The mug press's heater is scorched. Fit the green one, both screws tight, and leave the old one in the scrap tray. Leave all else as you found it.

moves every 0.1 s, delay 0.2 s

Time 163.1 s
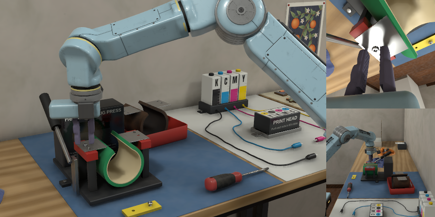C518 R461595480500600500595500532018e540528481

R499503502500460500500
R499503501500472500500
R498501499500485500500
R498500499500495500482
R499500498
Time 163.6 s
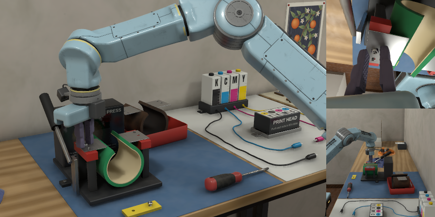C518 R460596481499600501550500587018e540530484

hold
R500500500500501500500
hold
hold
R501500500500504500500
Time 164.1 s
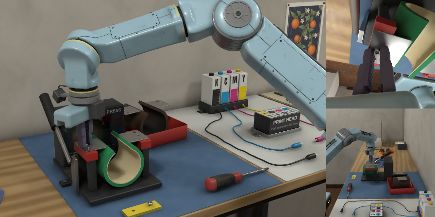C518 R459596480499600501549500587010e539530484

R501500500500514500500
R501500500500527500500
R502500499500540500500
R502500499500548500500
R501500498500550500500
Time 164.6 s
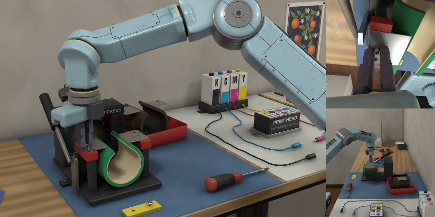C518 R460596480499600500573500569009e540529482

R501500498500552500500
R501500498500552500500
R500500498500553500500
R500500498500552499500
R499500498500552499500
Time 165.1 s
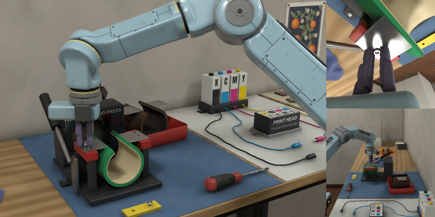C518 R460596479499600500598501480009e540526476

R499500498500552499500
R499500499501552500500
R498500499501555500500
R498500499500554500500
R498500500500553500500
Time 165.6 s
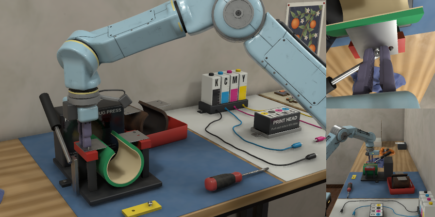C518 R459596478499600500536501407009e538525469

R498500500500555499500e496502492
R498500501500554499500
R498500501500554500500
R499500502500554500500
R499500502500554500500
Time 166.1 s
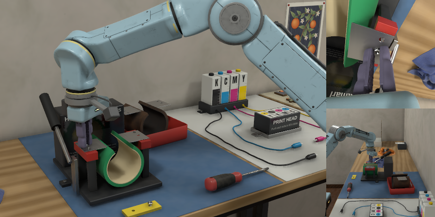C518 R458596478499600501438500421009e536526464

R499500502500555500500
R500500502500555500500
R500500503500556500500
R501500502500556500500
R502500502500556500500
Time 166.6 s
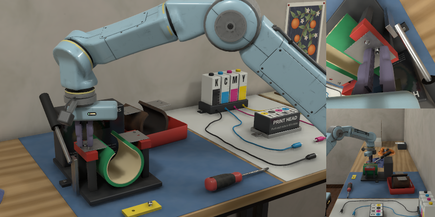C518 R458597479499600501401499514009e534527457

R502500502500556500500
R502500502500556500500
R503500501500557500500
R503500501500556500500
R503500500500557500500
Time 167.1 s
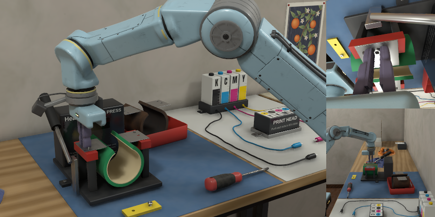C518 R458597480500600500465500594009e532528450

R503500500501556500500
R502499499501545500500
R502500500500534500500e496506486
R501500500500519500500
hold
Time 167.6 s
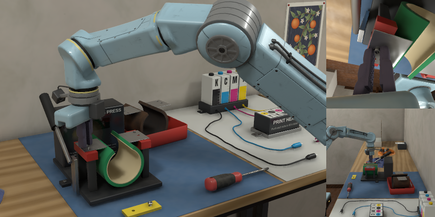C518 R460597480500600500557500582009e530530441

hold
R501499502500500500510
R502497502500499500509
R503495502500494500500
R503494500500486500500
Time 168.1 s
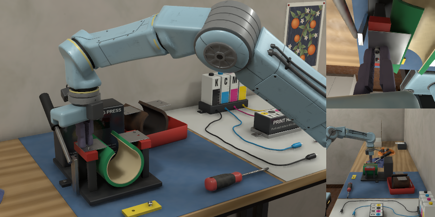C518 R460596480500600500566500575014e530530441

R510493499500473500500
R519494497500460500500
R527497494500451500500
R533500494500446500500
R536501494500444500500
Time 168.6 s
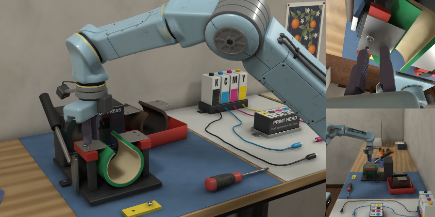C518 R466593479499600500522500598018e538521443

R536501493500443500500
R534502492500445499500
R533504491500444499500
R526509488500444499500
R518514484500444499500
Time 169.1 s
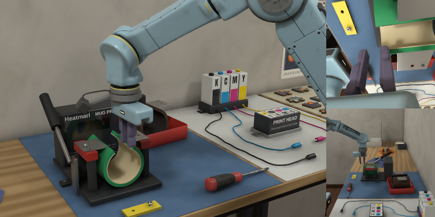C518 R485594476499600500426499567018e555508448

R510520480500444500500
R505523478500444500500
R503526478500446499500
R503527480500450499500
R503527483500456500500
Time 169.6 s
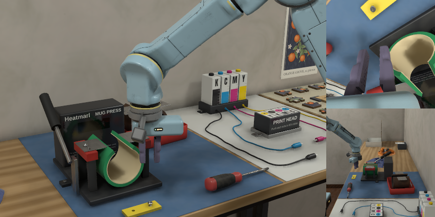C518 R492604466499600500406499467018e557507452

R503527487500463500500
R502522492500474500500
R501514495500484500500
R501506498500493500500
hold
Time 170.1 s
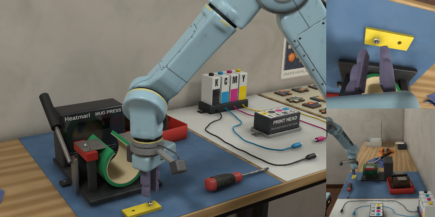C518 R494618458499600500448500414018e552510455

R500500500500500500500
R500500500
R500501500
R500504500
R500507500
R500508501
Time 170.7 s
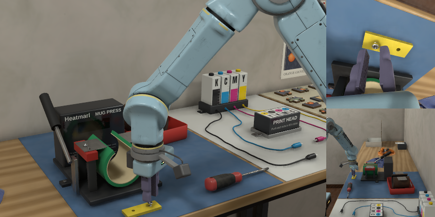C518 R494619458499600500452500413018e552511455

R501508501
R501505501
R501502501
hold
R500500501500500500482
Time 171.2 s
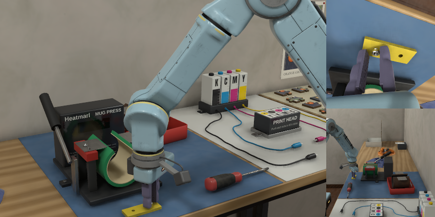C518 R494623458499600500451500413018e550512456

hold
hold
hold
hold
R500498500
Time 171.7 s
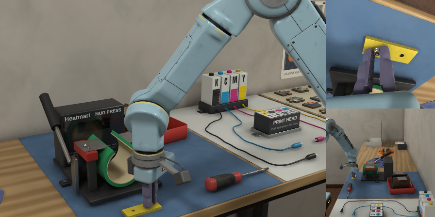C518 R494623459499600500451500413009e550512456

R500493500500498500500
R500482502500491500500
R500471505500483500500
R500462511499472500500
R499458516499463500500
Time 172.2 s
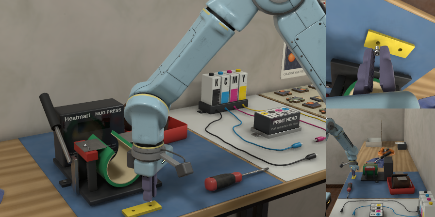C518 R494615460499600501464500407009e554509457

R499462520500460500500
R498469523500459500500
R497476525500459500500
R496482525500458500500
R496488524500456500500
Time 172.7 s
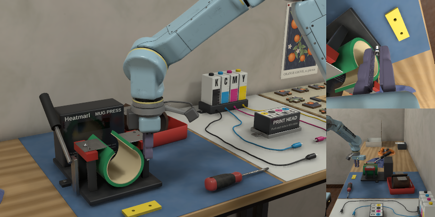C518 R494596471499600500536500407009e564505465

R495493524500455500500
R495496524500455500500
R495498523500454500500e498506516
R495498523500453500500
R494498523500453500500
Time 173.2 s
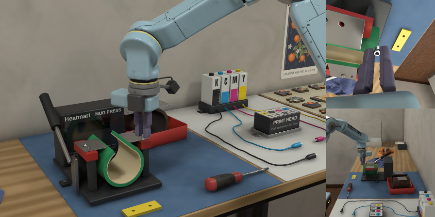C518 R491592484500600500594500465009e565507475

R495499523500453500500
R495502521500452500500
R496504517500456500500
R497505511500467500500
R499504504500481500500
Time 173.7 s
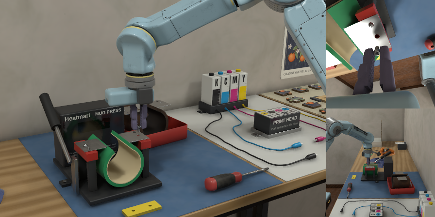C518 R488592496500600501586500551009e564512486

R500502501500491500500
R500501500
hold
hold
R500502500
